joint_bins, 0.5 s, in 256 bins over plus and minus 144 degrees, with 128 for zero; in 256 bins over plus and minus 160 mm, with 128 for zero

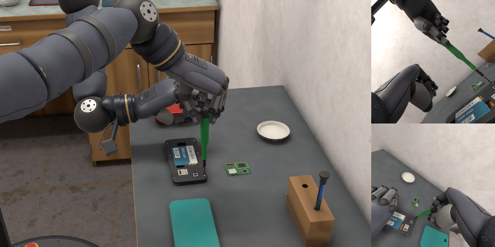R joints 32 43 -60 115 16 -70 57, 491 -151 1022, 4 -1 -100, 99 13 4, 2, tips 16 35 124, 16 59 125, 6 45 63, -10 43 56, -22 42 50. L joints 21 -2 -86 60 -75 -90 107, 484 -37 959, 84 25 -49, -51 3 -86, 0, tips 21 -44 80, 18 -48 125, 6 -43 74, -10 -40 67, -22 -39 60. Torso joints 920. Base. Camera 509 -868 1489, -6 83 -56, 100 7 -1

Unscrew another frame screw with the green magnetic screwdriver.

139 135 119 121 162 150 83 0 128 128 128 128 128 128 128 128 128 128 128 128 128 128 128 128 128 128 128 128 128 128 0 128 128 128 128 128 128 128 128 128 128 128 128 128 128 128 128 128 128 128
